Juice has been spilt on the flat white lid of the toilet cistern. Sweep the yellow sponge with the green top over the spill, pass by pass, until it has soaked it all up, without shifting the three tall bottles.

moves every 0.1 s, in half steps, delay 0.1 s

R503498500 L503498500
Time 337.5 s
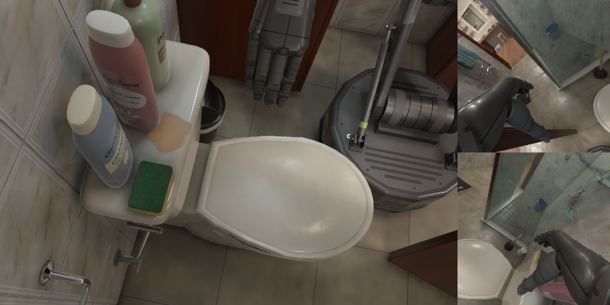C567 R526624338500600500480500402096t515488623i521606624m504606625r487607622l472604602e548617424 L640627295500600500520500598096t515512623i521394624m504394625r487393622l472396602e723584304

R499502496500500503500
R492510488501500507500
R479524475502500514500
R467540462504500521500
R456554451506500527500
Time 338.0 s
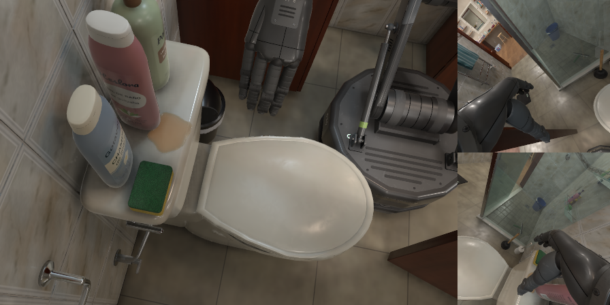C567 R523628335494600501480500402096t515488623i521606624m504606625r487607622l472604602e548617423 L640627295500600500520500598096t515512623i521394624m504394625r487393622l472396602e723584304

R448562442506500533500
R446566438506500536500
R446568438506500536500
R445566439506500536500
R442568442506498536500
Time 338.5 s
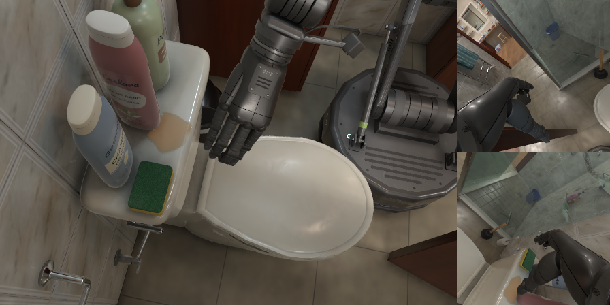C567 R509644320467594508480501402096t515488623i521606624m504606625r487607622l472604602e546615415 L640627295500600500520500598096t515512623i521394624m504394625r487393622l472396602e723584304

R441568446503498533500
R436570453502500528500
R437566463502500520500
R440558472
R447546479
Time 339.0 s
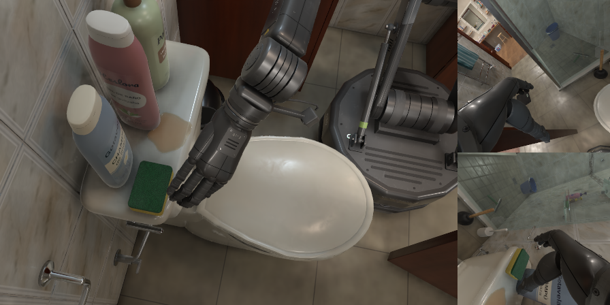C567 R492661309447584511480501402096t515488623i521606624m504606625r487607622l472604602e549620401 L640627295500600500520500598096t515512623i521394624m504394625r487393622l472396602e723584304

R457538486
R468526492
R482516495
R492506497
hold
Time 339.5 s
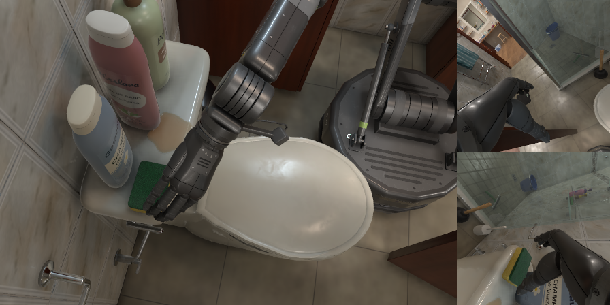C567 R483669306447584511480500402096t515488623i521606624m504606625r487607622l472604602e550620392 L640627295500600500520500598096t515512623i521394624m504394625r487393622l472396602e723584304

hold
L501498501
hold
hold
R503492503
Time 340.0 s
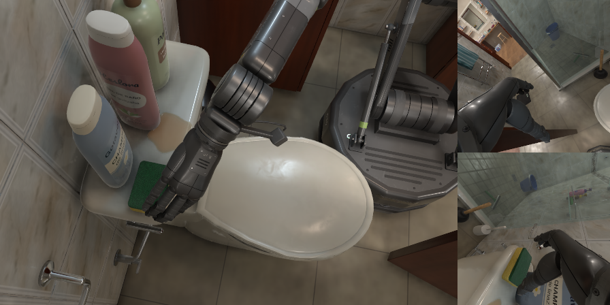C567 R483669306447584511480500402096t515488623i521606624m504606625r487607622l472604602e550620391 L640627295500600500520500598096t515512623i521394624m504394625r487393622l472396602e723584304

hold
hold
hold
R496508504
R487520507
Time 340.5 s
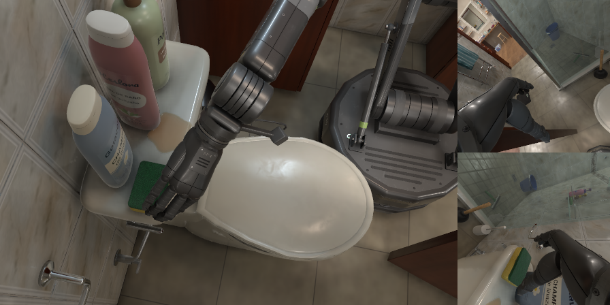C567 R482669306447584511480500402096t515488623i521606624m504606625r487607622l472604602e550619392 L640627295500600500520500598096t515512623i521394624m504394625r487393622l472396602e723584304

R477540511
R467552512
R467554512
R472544508
R483528505
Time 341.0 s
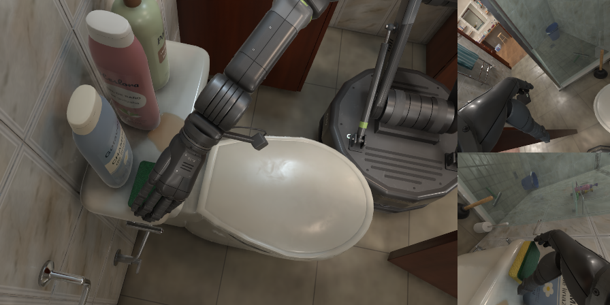C567 R475682308447584511480500402096t515488623i521606624m504606625r487607622l472604602e551618385 L640627295500600500520500598096t515512623i521394624m504394625r487393622l472396602e723584304

R490514504
R497504503
R500500503
hold
hold
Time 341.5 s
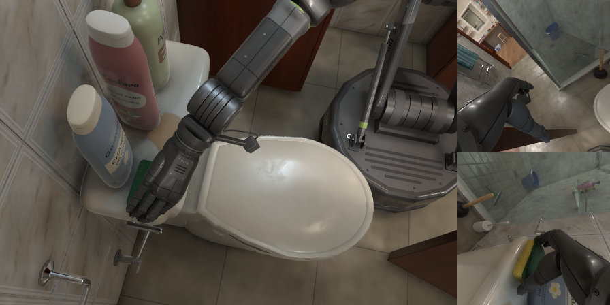C567 R473684308447584511480500402096t515488623i521606624m504606625r487607622l472604602e551618382 L640627295500600500520500598096t515512623i521394624m504394625r487393622l472396602e723584304

hold
Rt500505501i500495501m500494500r500495500l500496502
Rt500511501i500489501m500489500r500489500l500492504
Rt500511501i500488501m500488500r500488500l500492504
Rt500506500i500495500m500495500r500490500
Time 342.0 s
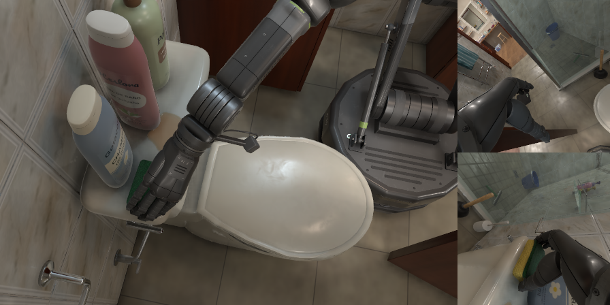C567 R473684308447584511480500402088t515495624i521598625m504598625r488599622l472599605e552618382 L640627295500600500520500598096t515512623i521394624m504394625r487393622l472396602e723584304

Rt500506500i500495500m500495500r500495500l501495502
Rt500504501i500498500m500499500r500495500l501495502
Rt500509501i500495501m500497500r500496500l500495502
Rt500513501i500493501m500496500r500496500
R503496506500498500500l500498501
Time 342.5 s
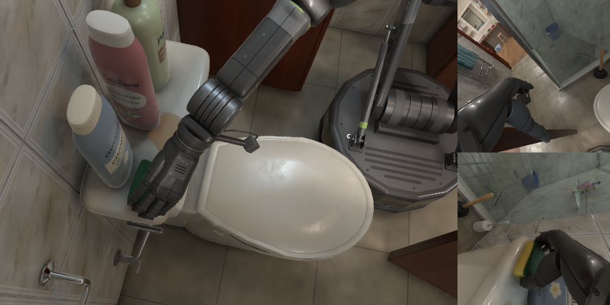C567 R473684308447584511480500402077t515502625i521593626m504593625r488590622l472591609e552618382 L640627295500600500520500598096t515512623i521394624m504394625r487393622l472396602e723584304

R504498516500496500500
R503502533500490500500t500507500i500496500m500497500r500497500l500498500
R506504550499484501500t500504500r500496500l500497500
R504502562499480501500t500502500i500497500
R505500567500480500500t500501500i500498500r500497500l500499500
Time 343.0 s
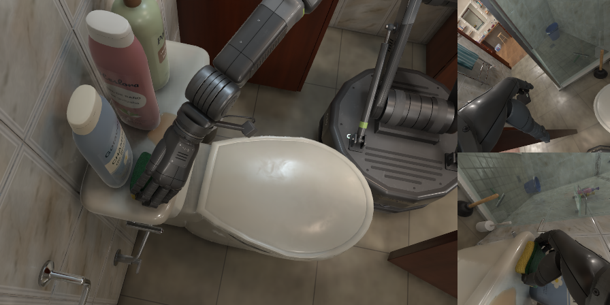C567 R474685315445584506488500401066t515508625i521588626m504590625r487587622l472587609e550619390 L640627295500600500520500598096t515512623i521394624m504394625r487393622l472396602e723584304

R506498555501482499500t500500499i500499500l500499500
R506498538500488500500t500499500m500499500
R504498521500492500500r500498500
R503498511r500497500l500499500
hold
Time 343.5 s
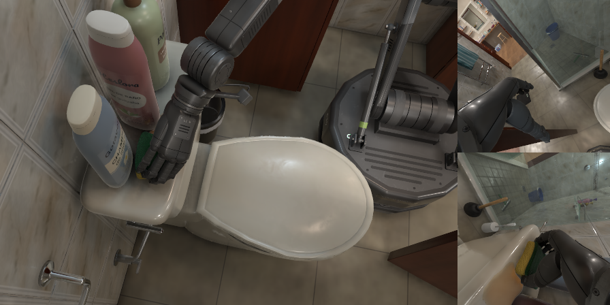C567 R474685325445584500500500400070t514504625i521589626m504590625r487585622l472586609e546617404 L640627295500600500520500598096t515512623i521394624m504394625r487393622l472396602e723584304

Rr500498500
hold
Ri500499500
R504498507t501501500
R505498511500502500500
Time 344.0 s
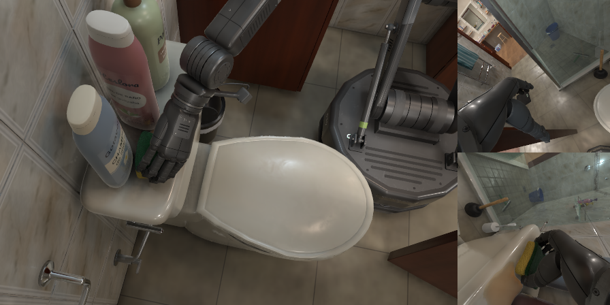C567 R474685325445584500500500400070t514505625i521589626m504590625r487584622l472585609e546617404 L640627295500600500520500598096t515512623i521394624m504394625r487393622l472396602e723584304

R507498516
R508498514
R508498512
R508498509
R511498506
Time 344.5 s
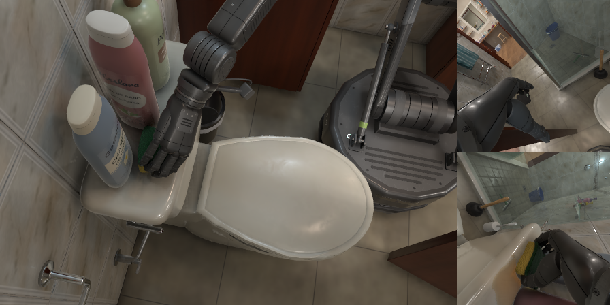C567 R475685328445584500499500400070t515504625i520589626m504589625r487584622l472585609e546617408 L640627295500600500520500598096t515512623i521394624m504394625r487393622l472396602e723584304

R515498505
R520498503
R524496505
R524496508
R522498512
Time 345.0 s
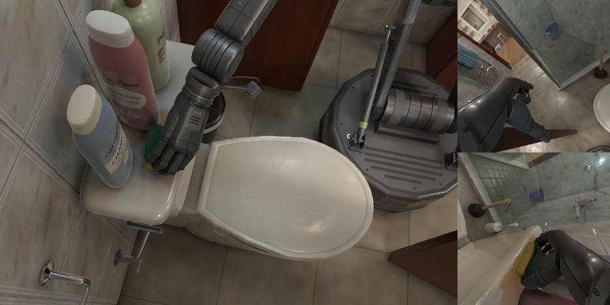C567 R479685330445584500499500400070t515504625i520589626m504589625r487584622l472585609e546617412 L640627295500600500520500598096t515512623i521394624m504394625r487393622l472396602e723584304

R518498516
R516498520
R512498522
R511498523
R508498523500498500500
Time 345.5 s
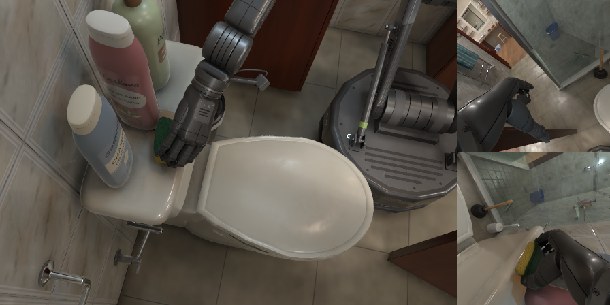C567 R483685334445584500499500400070t515504625i520589626m504589625r487584622l472585609e547617418 L640627295500600500520500598096t515512623i521394624m504394625r487393622l472396602e723584304

R506498524500494500500
R505498526500492500500
R505498528500488500500
R505498528501488499500
R502498528501488499500
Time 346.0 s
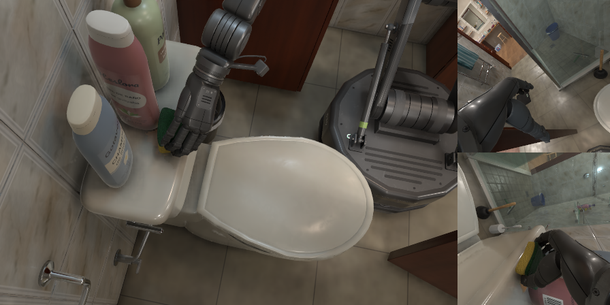C567 R484685340446584496506500400070t515504625i520589626m504589625r487584622l472585609e546613424 L640627295500600500520500598096t515512623i521394624m504394625r487393622l472396602e723584304

R502498526500488500500
R502498523500490500500
R507498513500502500500e498492510
R513498502500514500500
R512498489500524500500
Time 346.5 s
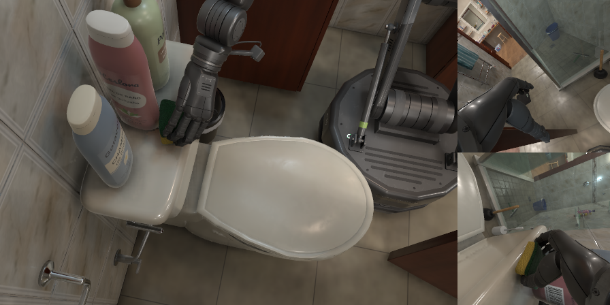C567 R484685345446584494511500401070t515504625i520589626m504589625r487584622l472585609e542605428 L640627295500600500520500598096t515512623i521394624m504394625r487393622l472396602e723584304

R505498479500528500500
R498498463500530500500
R493498449501530501500
R490498437501526501500
R488498432500520500500
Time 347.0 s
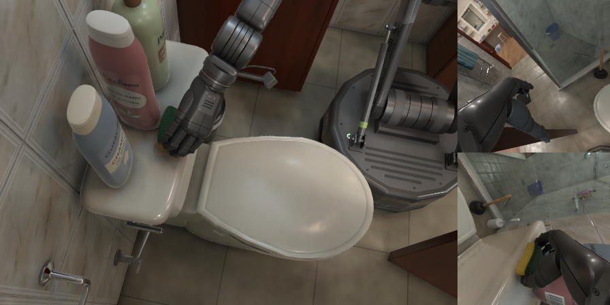C567 R484685337446584507487500401070t515504625i520588626m504589625r487584622l472585609e551621423 L640627296500600500520500598096t515512623i521394624m504394625r487393622l472396602e723584304

R485498429500512500500
R483498430
R481496433
R476498434
R472498438
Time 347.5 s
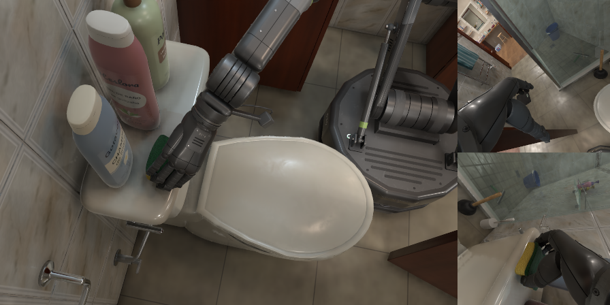C567 R480685320447584511479500402069t515504625i520588626m504589625r487584622l472585609e553625402 L640627295500600500520500598096t515512623i521394624m504394625r487393622l472396602e723584304

R469498444
R476498457
R482498473
R492498488
hold
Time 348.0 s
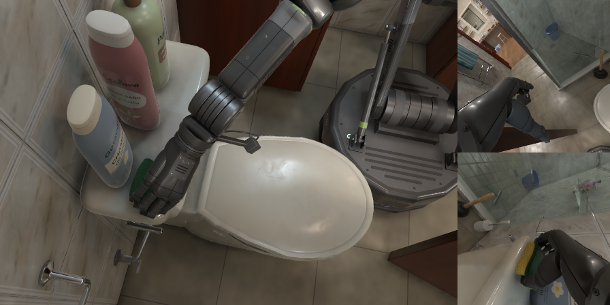C567 R473685309447584511480500402069t515504625i520588626m504589625r487584622l472585609e553619381 L640627295500600500520500598096t515512623i521394624m504394625r487393622l472396602e723584304

hold
hold
hold
R501496501t500498500i501503500m500503500r500503501l500504499
Rt500491500i501507500m500510500r500513501l500511497
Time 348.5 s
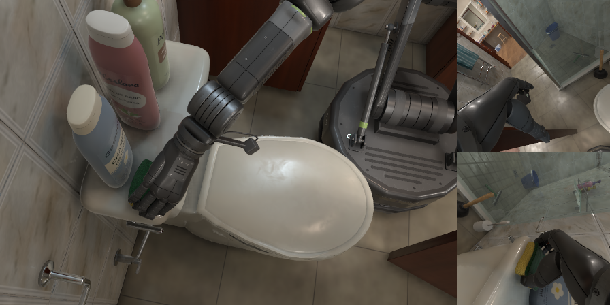C567 R473685308447584511480500402070t515504625i520588626m504590625r487584622l472586609e553618380 L640627295500600500520500598096t515512623i521394624m504394625r487393622l472396602e723584304

Rt500485499i501516499m500516500r500519500l500515495
Rt500487499i500512500m500514500l500515494
Ri500508499r500510499
Ri500504499r500506499
Ri500503499
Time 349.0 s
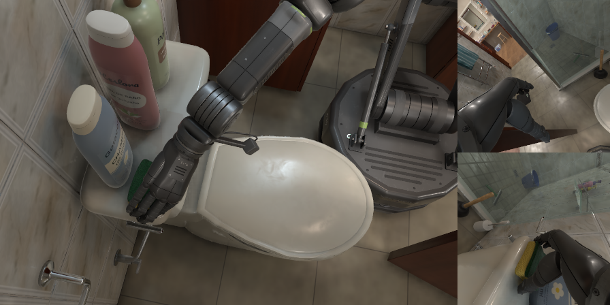C567 R473685308447584511480500402096t515489623i521602625m504606626r487605622l472604602e553618380 L640627295500600500520500598096t515512623i521394624m504394625r487393622l472396602e723584304

R503494503
hold
hold
hold
hold
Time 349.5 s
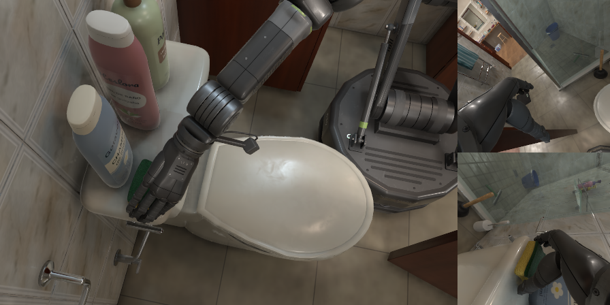C567 R473685308447584511480500402096t515488623i521606624m504606625r487607621l472604602e553618380 L640627295500600500520500598096t515512623i521394624m504394625r487393622l472396602e723584304

hold
R503494500
R503492500
R503490500
R507486502
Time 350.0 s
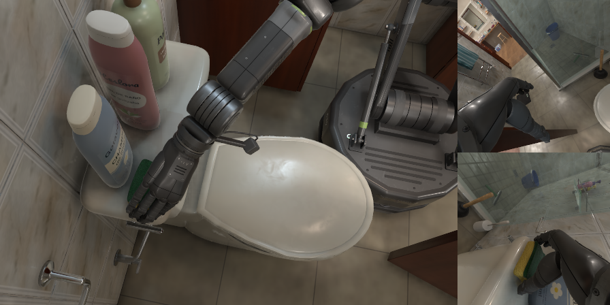C567 R473685308447584511480500402096t515488623i521606624m504606625r487607621l472604602e553618380 L640627295500600500520500598096t515512623i521394624m504394625r487393622l472396602e723584304

R514478500
R526462498
R538444497
R554428499
R566418500
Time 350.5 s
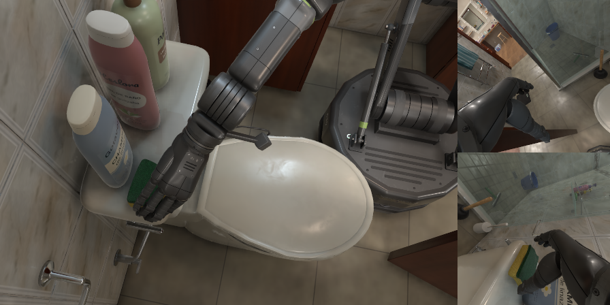C567 R479676308447584511480500402096t515488623i521606624m504606625r487607621l472604602e552621387 L640627295500600500520500598096t515512623i521394624m504394625r487393622l472396602e723584304

R576420505
R580426509
R575440512
R563452512
R544466511
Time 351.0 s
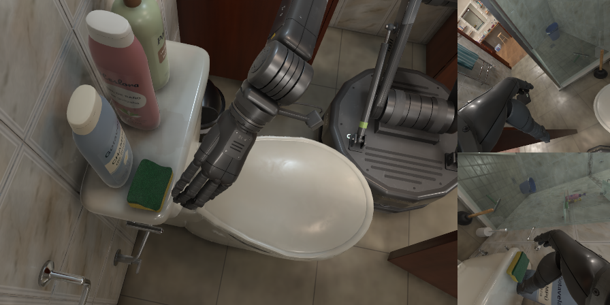C567 R498658309447584511480500402096t515488623i521606624m504607625r487607621l472604602e552624401 L640627295500600500520500598096t515512623i521394624m504394625r487393622l472396602e723584304

R530478508
R514488503
hold
R503496500
hold
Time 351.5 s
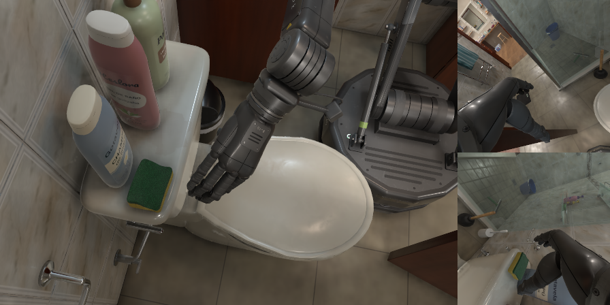C567 R502655310447584511479500402096t515488623i521606624m504607625r487607621l472604602e552624403 L640627295500600500520500598096t515512623i521394624m504394625r487393622l472396602e723584304

hold
hold
hold
hold
hold
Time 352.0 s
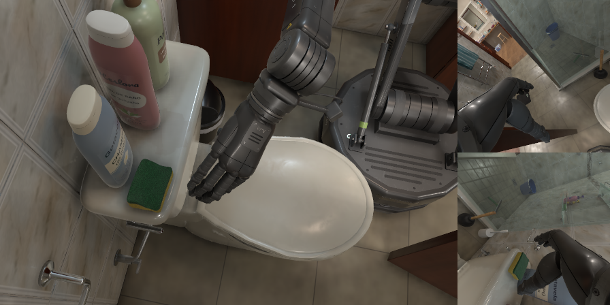C567 R502655310447584511480500402096t515488623i521606624m504607625r487607621l472604602e552624403 L640627295500600500520500598096t515512623i521394624m504394625r487393622l472396602e723584304

hold
hold
hold
hold
hold
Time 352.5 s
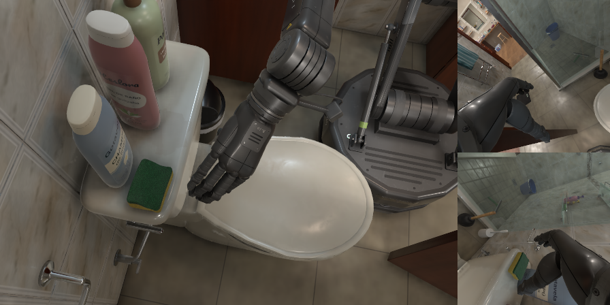C567 R502655310447584511480500402096t515488623i521606624m504607625r487607621l472604602e552624403 L640627295500600500520500598096t515512623i521394624m504394625r487393622l472396602e723584304

hold
hold
hold
hold
hold
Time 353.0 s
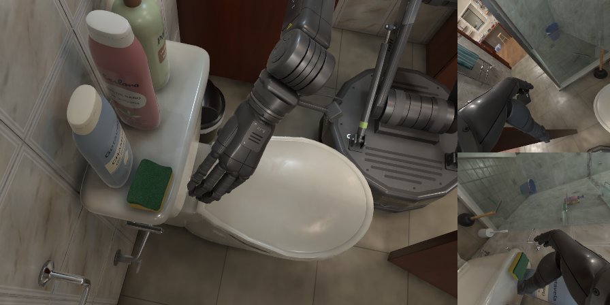C567 R502655310447584511480500402096t515488623i521606624m504607625r487607621l472604602e552624403 L640627295500600500520500598096t515512623i521394624m504394625r487393622l472396602e723584304

hold
hold
hold
hold
hold
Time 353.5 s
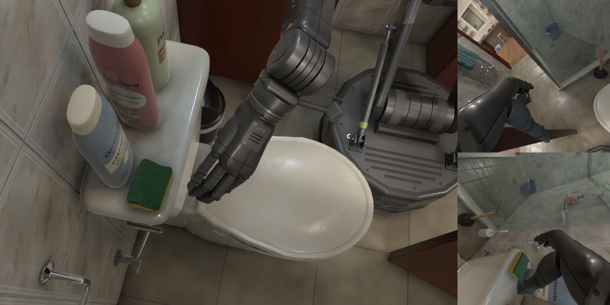C567 R502655310447584511480500402096t515488623i521606624m504607625r487607621l472604602e552624403 L640627295500600500520500598096t515512623i521394624m504394625r487393622l472396602e723584304

hold
hold
hold
hold
hold
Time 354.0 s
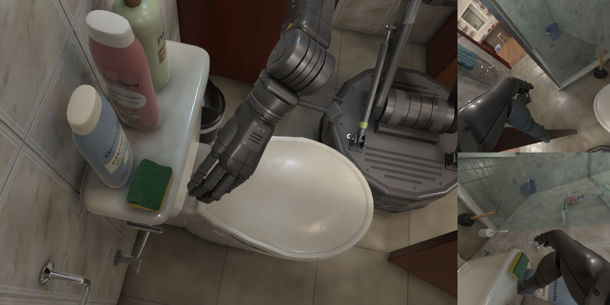C567 R502655310447584511480500402096t515488623i521606624m504607625r487607621l472604602e552624403 L640627295500600500520500598096t515512623i521394624m504394625r487393622l472396602e723584304

hold
hold
hold
hold
hold
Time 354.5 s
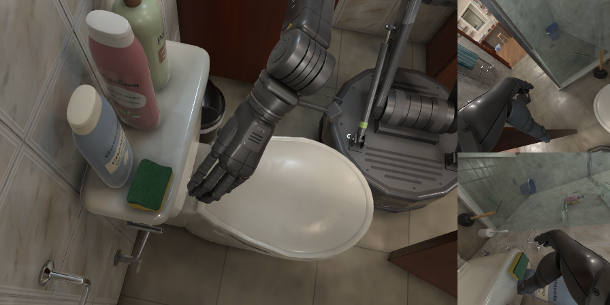C567 R502655310447584511480500402096t515488623i521606624m504607625r487607621l472604602e552624403 L640627295500600500520500598096t515512623i521394624m504394625r487393622l472396602e723584304

done
